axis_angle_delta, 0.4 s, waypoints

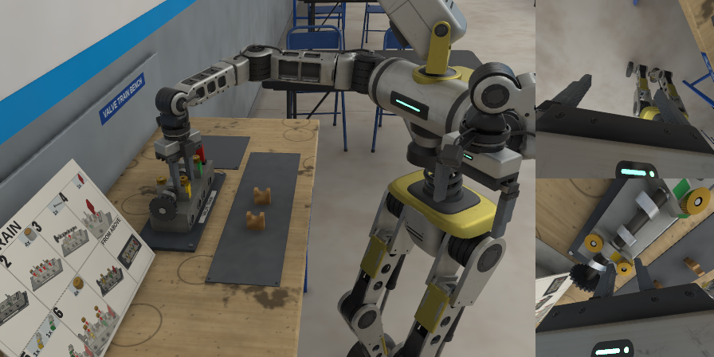R 550 -309 130, 0 0 -100, -93 -37 0, 33. L 257 311 292, 0 0 -100, 0 -100 0, 110. Base. Camera 833 748 745, -38 -77 -50, -89 46 -4

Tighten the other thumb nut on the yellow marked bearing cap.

right position: 0.0 0.0 0.0; rotation: 0.00 0.00 1.00 39.5; gripper: 1.4
left position: 0.0 0.0 0.0
base: 0.0 0.0 0.0
